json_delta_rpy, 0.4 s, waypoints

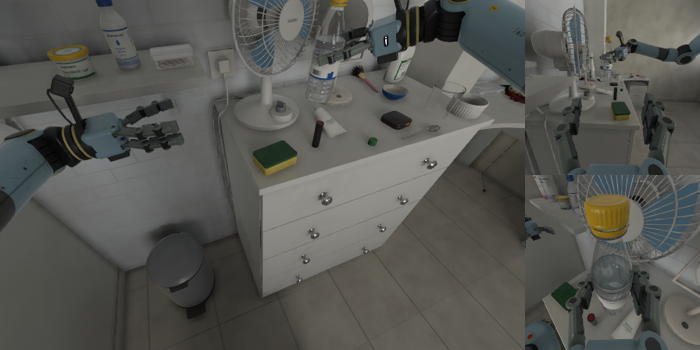R 597 -358 1162, 66 64 -40, 71 -70 5, 56. L 554 -10 1107, 3 -100 8, -100 -3 0, 92. Head -21 46. Camera 146 -30 1334, 64 -25 -72, -37 -93 0

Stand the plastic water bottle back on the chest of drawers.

{"right": {"position": {"x": 34.1, "y": -131.5, "z": -50.9}, "rotation": {"roll": -0.1, "pitch": 2.4, "yaw": -14.4}, "grip": 0.44}, "left": {"position": {"x": -0.4, "y": 0.0, "z": 0.2}}}
